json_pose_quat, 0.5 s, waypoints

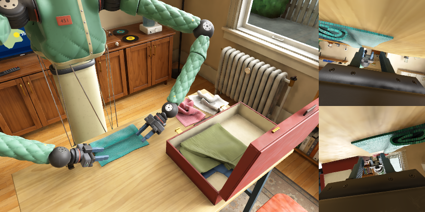R 562 -106 49, 0 88 -48, -100 0 0, 46. L 563 103 48, 0 -88 -48, 100 0 0, 45. Base. Camera 1314 -293 939, -64 44 -63, 56 83 1
{"right": {"position": [0.562, -0.106, 0.049], "rotation": [0.360, -0.608, 0.608, 0.360], "gripper": 0.046}, "left": {"position": [0.563, 0.103, 0.048], "rotation": [0.360, 0.610, 0.607, -0.361], "gripper": 0.045}, "base": [0.000, 0.000, 0.000]}

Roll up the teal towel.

{"right": {"position": [0.561, -0.100, 0.025], "rotation": [0.360, -0.608, 0.609, 0.360]}, "left": {"position": [0.562, 0.099, 0.024], "rotation": [0.360, 0.609, 0.608, -0.360]}}
